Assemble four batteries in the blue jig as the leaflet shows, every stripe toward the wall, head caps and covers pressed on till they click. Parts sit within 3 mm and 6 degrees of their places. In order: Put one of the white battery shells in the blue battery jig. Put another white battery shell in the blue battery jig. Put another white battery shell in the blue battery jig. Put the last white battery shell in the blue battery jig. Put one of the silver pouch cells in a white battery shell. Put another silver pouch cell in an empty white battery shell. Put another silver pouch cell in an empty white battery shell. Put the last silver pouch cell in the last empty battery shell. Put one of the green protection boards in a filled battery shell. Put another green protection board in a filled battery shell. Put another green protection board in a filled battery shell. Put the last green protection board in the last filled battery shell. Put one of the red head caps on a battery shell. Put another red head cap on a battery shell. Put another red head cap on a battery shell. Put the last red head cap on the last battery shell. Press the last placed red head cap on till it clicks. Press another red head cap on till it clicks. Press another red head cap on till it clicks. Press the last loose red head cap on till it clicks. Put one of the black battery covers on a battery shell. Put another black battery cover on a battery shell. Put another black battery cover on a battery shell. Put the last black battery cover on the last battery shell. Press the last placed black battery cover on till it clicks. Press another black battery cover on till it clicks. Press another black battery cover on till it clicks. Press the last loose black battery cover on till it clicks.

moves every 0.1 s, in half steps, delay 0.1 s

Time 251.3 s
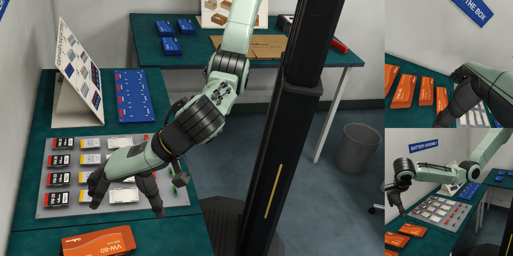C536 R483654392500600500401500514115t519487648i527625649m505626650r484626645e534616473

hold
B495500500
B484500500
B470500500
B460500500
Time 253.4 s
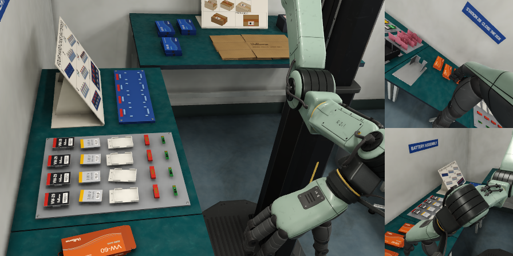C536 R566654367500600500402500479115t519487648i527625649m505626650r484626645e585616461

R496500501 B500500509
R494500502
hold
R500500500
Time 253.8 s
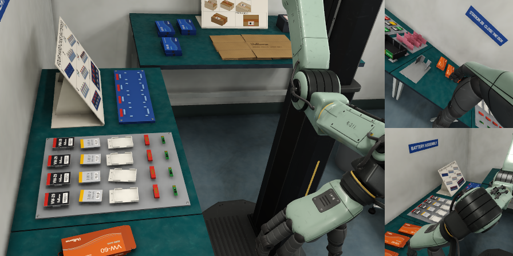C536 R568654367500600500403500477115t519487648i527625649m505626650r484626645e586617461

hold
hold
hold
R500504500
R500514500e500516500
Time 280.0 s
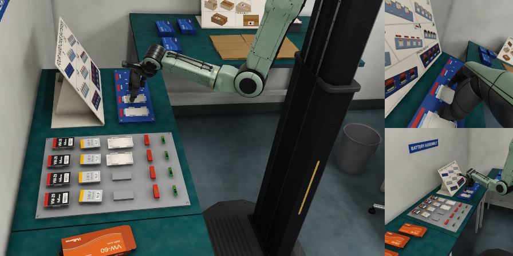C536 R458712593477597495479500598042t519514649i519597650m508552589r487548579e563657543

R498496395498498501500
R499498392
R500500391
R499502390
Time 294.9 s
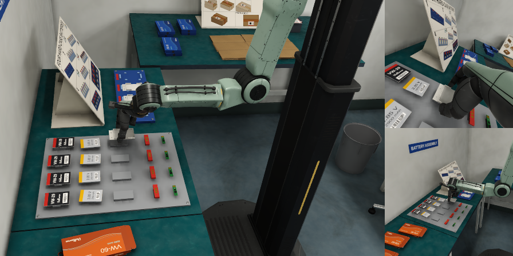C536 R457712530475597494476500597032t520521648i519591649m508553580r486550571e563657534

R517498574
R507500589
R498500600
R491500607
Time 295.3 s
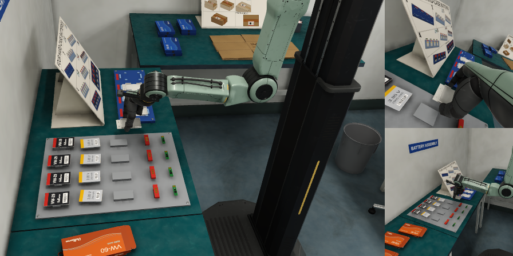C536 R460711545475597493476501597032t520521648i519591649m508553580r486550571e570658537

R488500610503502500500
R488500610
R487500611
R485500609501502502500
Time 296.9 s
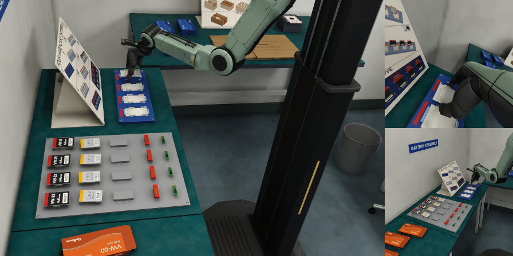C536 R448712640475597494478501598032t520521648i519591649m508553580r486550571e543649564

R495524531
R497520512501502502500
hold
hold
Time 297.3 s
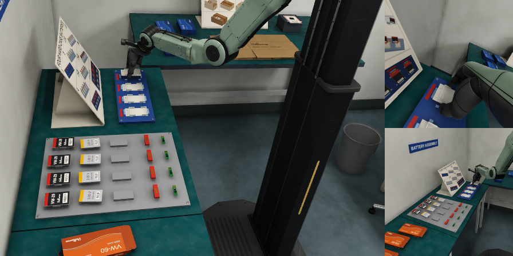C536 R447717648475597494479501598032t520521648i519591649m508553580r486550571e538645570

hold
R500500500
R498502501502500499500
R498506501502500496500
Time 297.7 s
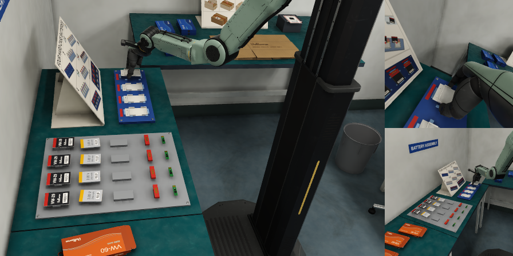C536 R447717648474597494479500598032t520521648i519591649m508553580r486550571e538645570

R499510498501500494500
R499510498501500494500
R500508500
R500506500
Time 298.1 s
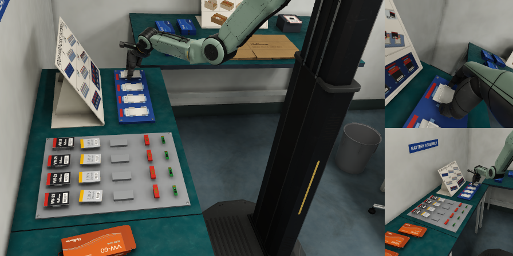C536 R447719648478597495479500598032t520521648i519591649m508553580r486550571e536644570

R500504500t500502500i500498500
Rt500501500i500499500
Rt500499500i500501500
Rt500499500
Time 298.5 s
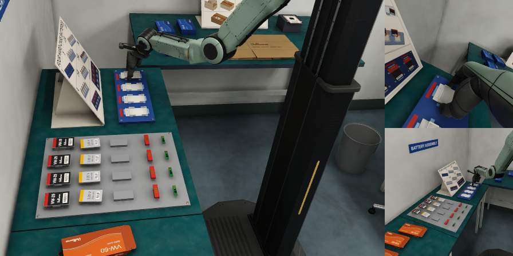C536 R447720648478597496479500598032t520521648i519591650m508553580r486550571e536644570

Rt500499500i500501500
Rt500498500i500501500
Rt500494500i500505500
Ri500505500m500500504r500499504
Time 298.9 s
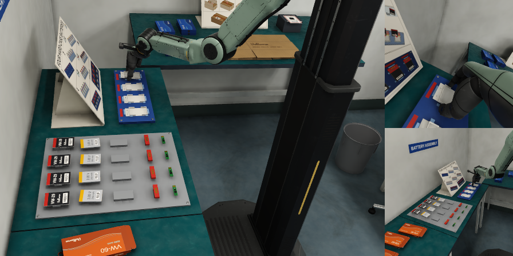C536 R447720648478597496479500598034t519520648i519592650m508553580r486550571e536644570

Rm500500507r500499506
Ri500502500m500500507r500499506
Rm500500505r500500504
R500500500
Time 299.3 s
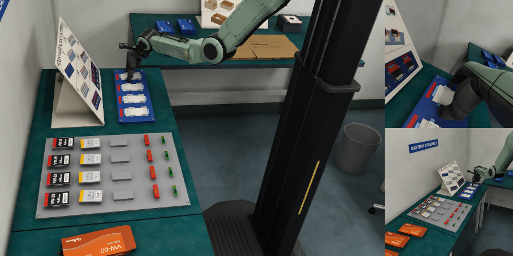C536 R447720648478597496479500598042t520514648i519597649m508552587r487549577e536644570

Rr500500502
hold
hold
R500490500
R500480500
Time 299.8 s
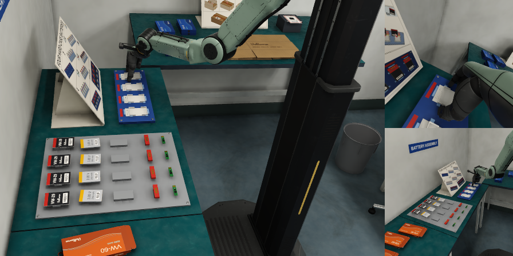C536 R447720648478597495479500598042t520514648i519598650m508552589r487548580e536644570

R502480499500504503500
R502484499499510508500
R502486499498512511500
R503488500499512508500
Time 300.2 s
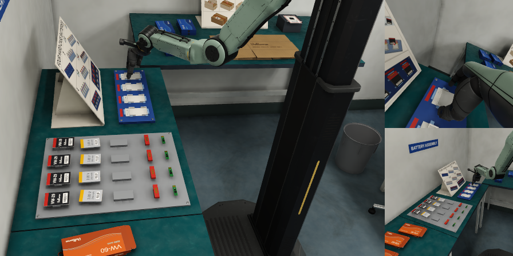C536 R447716648474596496484500599042t520514648i519598650m508552589r487548580e537645569

R503486500499508506500
R500482500
R500488500
hold
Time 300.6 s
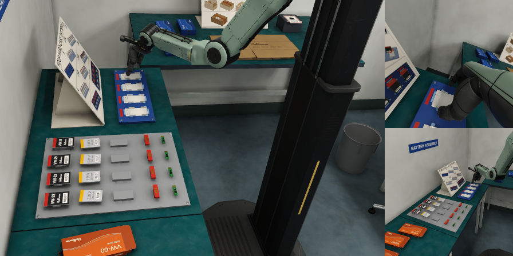C536 R447712648470595497489500599042t520514648i519598650m508552589r487548580e539646568

hold
R498498501
Re500506500
Re502516499
Re503524498
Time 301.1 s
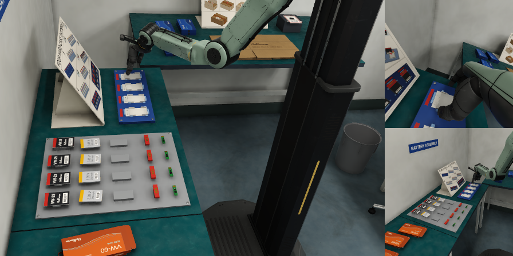C536 R447712648470595497489500599042t520514648i519598650m508552589r487548580e539648568

Re503524498
hold
R500500500
hold
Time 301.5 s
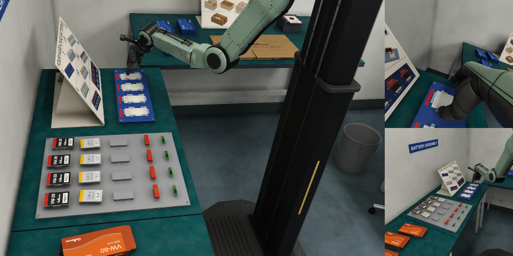C536 R447712648470595497489500599042t520514648i519598650m508552589r487548580e539651567

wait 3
Rt500497501i500505501
Rt500488501i500514501
Rt500480500i500518500
Rt500480499i501517499
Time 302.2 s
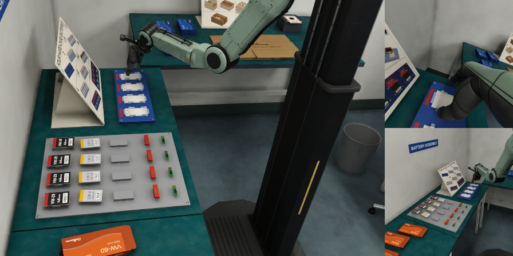C536 R447712648470595497489500599050t519509649i519604651m508552589r487548580e539651568

Rt500484498i501514498
hold
Rt500497499
hold
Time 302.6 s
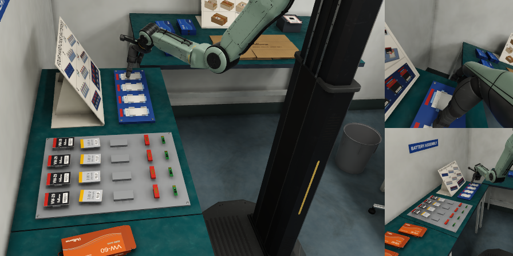C536 R447712648470595497489500599082t519488648i520625649m508552589r487548580e539651568

R501500494t500502501i500498501
R502500482t500505501i499495501
R504502465t500509501i499492501
R509504437t500511501i500491501
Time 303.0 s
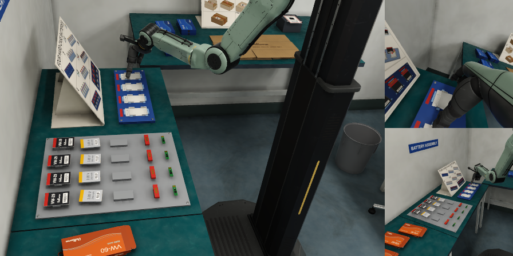C536 R447712645470595497489500599078t519490648i519621649m508552589r487548580e541652565

R511502416t500510500i500490500
R513504402i500490500
R513504395t500504499i500490500
R511504393t500503499i500490496
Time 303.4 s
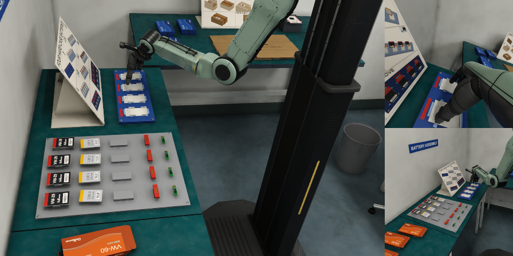C536 R450713630470595497489499599060t520502650i519609650m508552589r487548580e547656556

R513506395t500506500i500489490
R513506395t500508499i501490485
R514506393t500509495i501496492
R513504395t500510489i501497492
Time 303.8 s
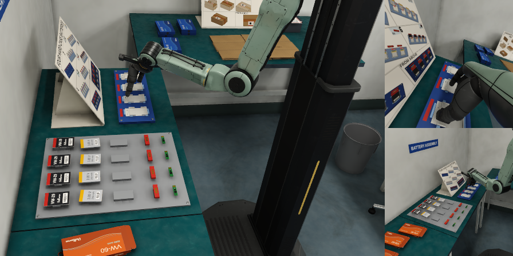C536 R453714606470595498489499599047t520508649i520594640m508552589r487548580e557660546

R511504393t502510484i501498496
R511506393t502508493i501497497r500500499
R513506395t499501502i500496498m500500497r500500497
R513504395t499499498i500500499m500500501r500499500
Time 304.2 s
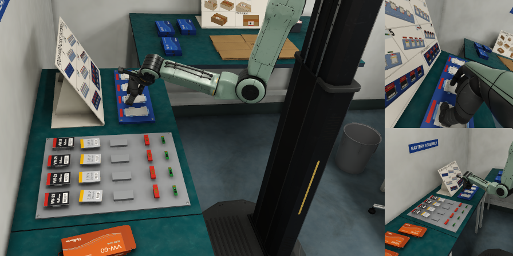C536 R456714583470595498489499599032t521521635i521591633m508552589r487548580e565661540

R511504393t499500498i500501500m500500501r500500501
R511506393t500503496i500499500m500500499r500500499
R511504393t501501495i500501500m500500501r500501501
R507504394t501500497m500500501r500500501
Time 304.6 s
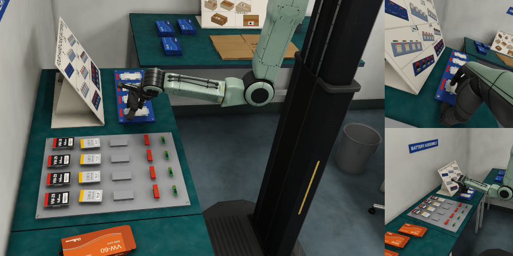C536 R459715560470595498489499599031t520521635i522590632m508552589r487548579e569662538

R501504393t501499497
R496502392
R493502391t500500499
R489502392
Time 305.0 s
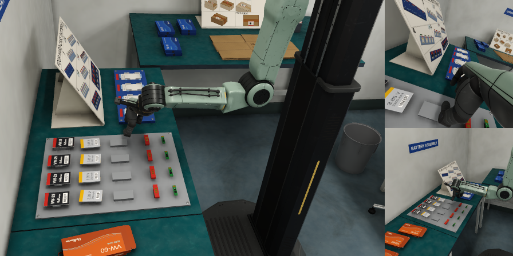C536 R460716537470595498489499599031t521521631i522591632m508552590r487548580e566662535

R483502394
R478500395
R475500394
R475500394
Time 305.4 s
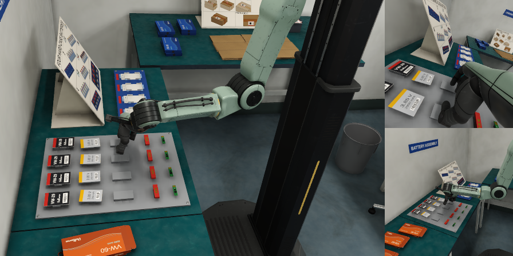C536 R457716514470595498489499599031t521521630i522591632m508552590r487548580e556659527

R476500396
R475498397
R475498397
R476500396
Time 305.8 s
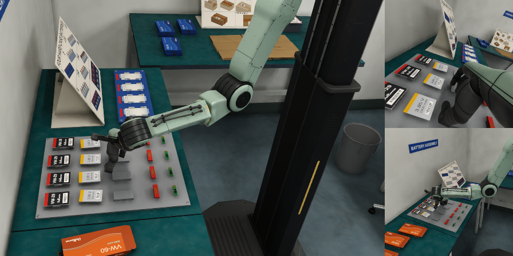C536 R451716491470595498489499599031t521521630i522591632m508552590r487548580e544654514

R477500400
R480502411
R483504426
R488506447e466458450
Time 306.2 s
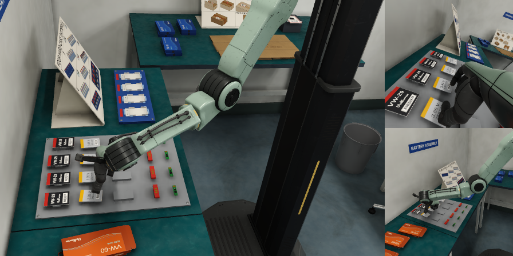C536 R447717469470595498489499599031t521521630i522591632m508552590r487548580e532642497

R493508466e475470466
R495508484
R498502494
hold
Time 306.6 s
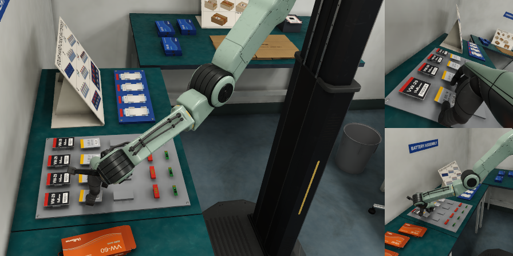C536 R445718461470595497489499599031t521521630i522591632m508552590r487548580e526634489

hold
R498514501
R500526503500498500500
R498528501
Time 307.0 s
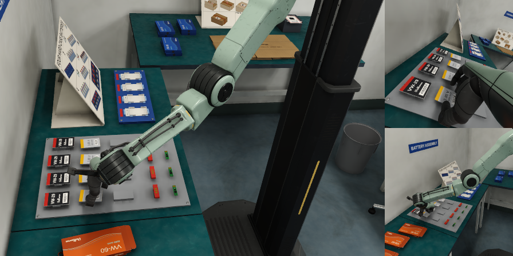C536 R445720461470595497489500599031t521521630i522591632m508552590r487548580e526634488

R500524500
R500512500
hold
hold
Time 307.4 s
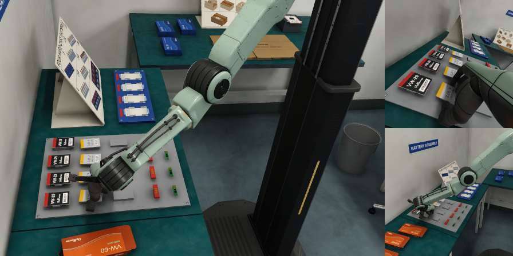C536 R445724461470595497488500599031t521521630i522591632m508552590r487548580e523630486

Rt500502498i500498498
Rt501505498i501495498
Ri501495499
Ri501495500
Rt500498501i500499500
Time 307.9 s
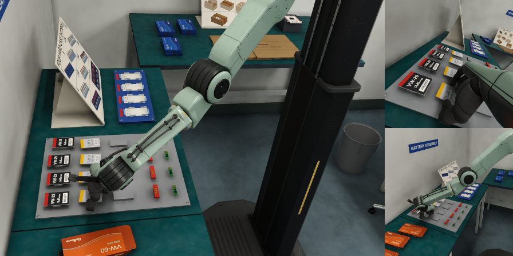C536 R445724461470595497488500599026t522525629i522587630m508552590r487548580e523630486

Rt499501500i500498499m500500497r500500497
Rm500499496r500500496
Rt500504499i500497500
Rm500500496r500500496
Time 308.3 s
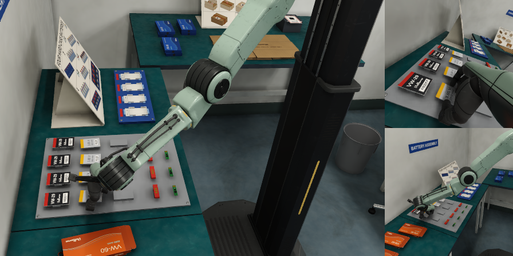C536 R445724461470595497488500599025t522525629i522586630m508552586r487548576e523630486

Rm500500496
Rm500500496r500501497
Rm500501497r500501498
R500490500
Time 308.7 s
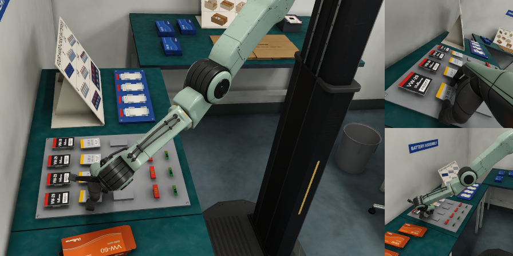C536 R445724461470595497488500599025t522525629i522586631m508552582r487549573e523630486

R500476503r500501498
R502470513
R506470528
R508478549500498503500
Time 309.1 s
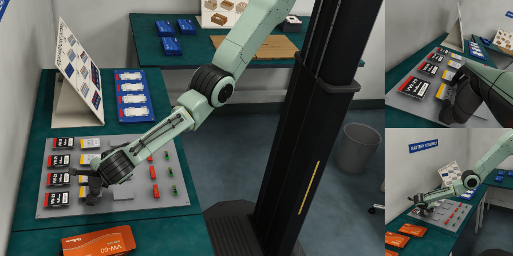C536 R445718464470595497488500599026t522525629i522587631m508553581r487550571e529638492

R511486563
R514492577502500503500
R515494593502500503500
R518498603501498504500t500502499i501496498m500500499
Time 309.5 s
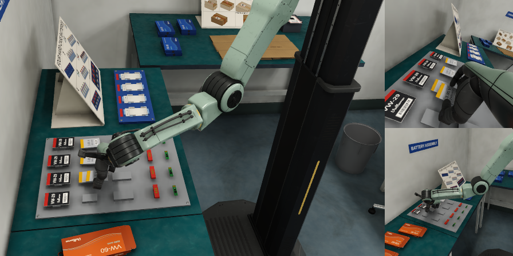C536 R447716477469595497487499599026t522525629i522587631m508553581r487550571e536647503

R520500609502498506500
R520500609505498506500
R519500608504498505500
R519500608504498505500
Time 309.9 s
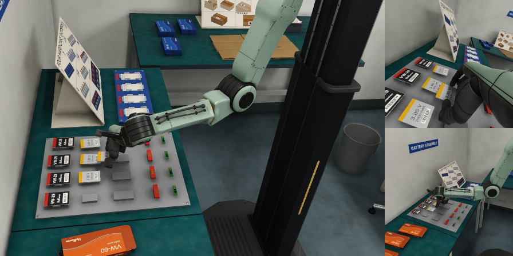C536 R451716501466594497485498599026t522525629i522587631m508553580r487550571e549657519

R520500606503498508500
R520500606503498508500
R520500606504498505500
R520500606504498505500
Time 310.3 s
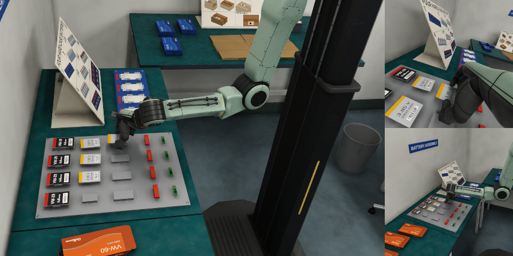C536 R455716525462593497483496598026t522525629i522587631m508553580r487550571e563662532

R519500605505498506500
R519502605505498506500
R520500606502498506500
R520500606502500506500
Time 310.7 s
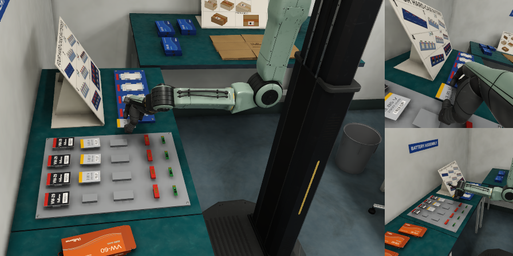C536 R459716548459591497480494598026t522525629i522587631m508553580r487550571e575663538

R519502608504500505500
R517506601504500505500
R516510590504500505500
R513516569
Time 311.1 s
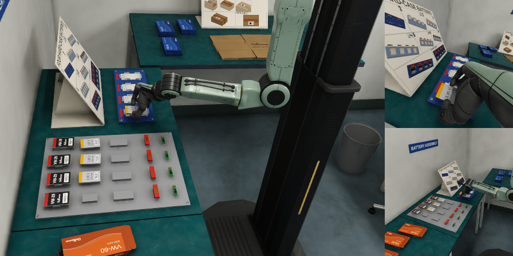C536 R463716571456590498480493598026t522525629i522587631m508553580r487550571e583663538

R507518544
R502516523
R500510507
hold
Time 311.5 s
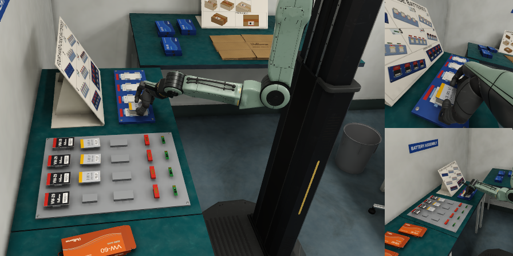C536 R465720579456590498480492598026t522525629i522587631m508553580r487550571e584662537

hold
hold
R500506500
R500512500
